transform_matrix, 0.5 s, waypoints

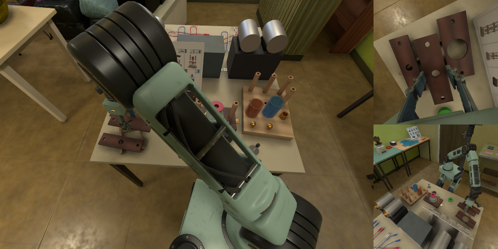R 271 517 72, 0 1 -100, 99 13 0, 58. Base. Camera -16 157 696, 49 16 -86, 32 -95 0
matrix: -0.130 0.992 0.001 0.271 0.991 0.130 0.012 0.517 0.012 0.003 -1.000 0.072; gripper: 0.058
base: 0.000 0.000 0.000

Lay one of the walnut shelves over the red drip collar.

matrix: -0.191 0.981 0.001 0.338 0.981 0.191 -0.002 0.358 -0.002 0.001 -1.000 0.163; gripper: 0.048
